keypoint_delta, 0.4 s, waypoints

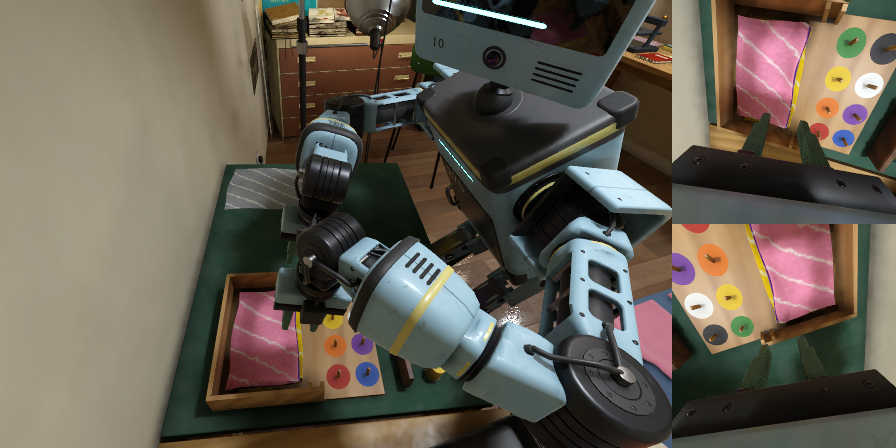R -40 519 418, -20 98 0, -98 -20 -7, 37. L -32 518 273, -21 98 -1, 97 21 6, 38. Base. Camera 643, 4 70 71, 100 -6 0

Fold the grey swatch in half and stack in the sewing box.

R500500500 L500500500 B500484482
